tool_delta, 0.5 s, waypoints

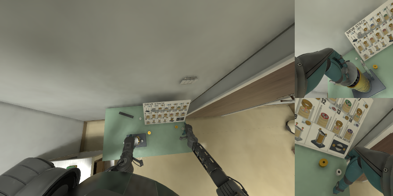R 365 1024 71, 1 100 5, 27 -5 96, 68, tips 15 -11 123, 16 102 125, 6 44 77, -10 41 66. L -107 788 -41, 0 100 1, 9 1 -100, 20, tips 16 -30 124, 24 -64 125, 7 -66 125, -11 -43 55. Base. Head 14 69. Camera 1847, 0 93 36, 100 0 0

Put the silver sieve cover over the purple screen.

R500500500500500500486t500513501i499491501m500499498r500500499 L500500512500500500485t502484495i499509498m500508497r500500500 B500500500
